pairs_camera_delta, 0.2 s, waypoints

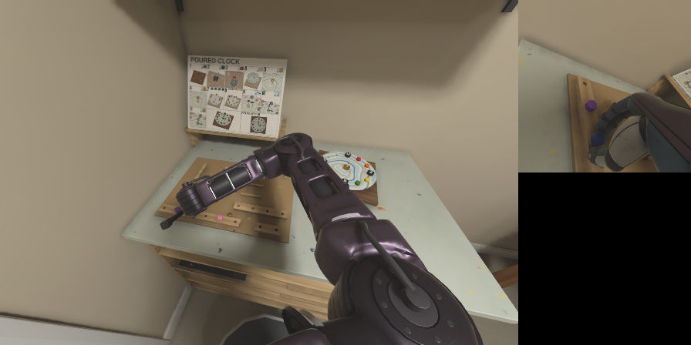R -230 131 581, -4 68 73, -61 -60 52, 25, tips 13 20 104, 20 58 105, 5 58 105, -9 34 56, -18 33 50. Base. Head -34 44. Camera 530, 0 -72 -69

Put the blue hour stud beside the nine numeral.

position x=+0 y=+0 z=+0 rotation rx=+0.1 ry=-0.4 rz=-0.4 grip=-1 thumb thumb_x=+0 thumb_y=+2 thumb_z=+0 index index_x=+0 index_y=-2 index_z=+0 middle middle_x=+0 middle_y=-3 middle_z=+0 ring ring_x=+0 ring_y=+0 ring_z=-1 little little_x=+0 little_y=+0 little_z=-1 | base forward=+0 left=+1 turn_left=+0.0 | head pan=+0.3 tilt=-0.1
